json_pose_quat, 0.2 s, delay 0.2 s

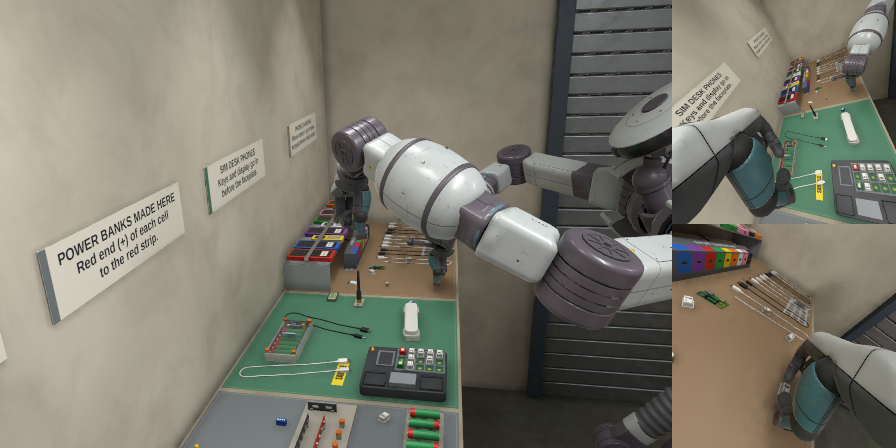R 628 -361 9, 0 0 -100, -6 -100 0, 9, tips 24 38 133, 26 79 135, 9 55 93. L 799 248 383, 0 0 -100, -50 87 0, 10, tips 24 -37 133, 26 -80 136, 9 -55 93. Base. Camera 599 1330 773, 20 -93 -31, -98 -20 -4
{"right": {"position": [0.628, -0.361, 0.009], "rotation": [0.001, 1.000, -0.031, -0.002], "gripper": 0.009, "thumb": [0.024, 0.038, 0.133], "index": [0.026, 0.079, 0.135], "middle": [0.009, 0.055, 0.093]}, "left": {"position": [0.799, 0.248, 0.383], "rotation": [0.000, -0.258, 0.966, 0.001], "gripper": 0.010, "thumb": [0.024, -0.037, 0.133], "index": [0.026, -0.080, 0.136], "middle": [0.009, -0.055, 0.093]}, "base": [0.000, 0.000, 0.000]}

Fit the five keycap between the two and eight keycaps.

{"right": {"position": [0.628, -0.361, 0.008], "gripper": 0.002, "thumb": [0.024, 0.044, 0.133], "index": [0.026, 0.074, 0.135], "middle": [0.009, 0.055, 0.092]}, "left": {"index": [0.026, -0.080, 0.135], "middle": [0.009, -0.054, 0.092]}}
